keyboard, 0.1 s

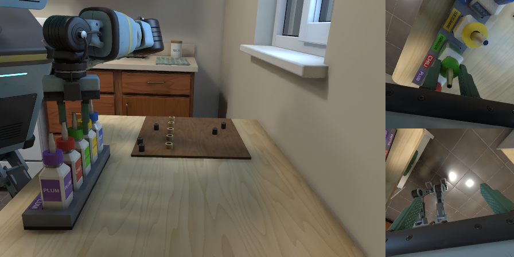R -540 112 454, 0 100 0, -60 0 -80, 110. L -257 232 646, -1 100 0, 93 1 38, 33. Base. Camera 1153, 1 32 95, 100 -4 0

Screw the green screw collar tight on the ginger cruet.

L> f1 e13 x14
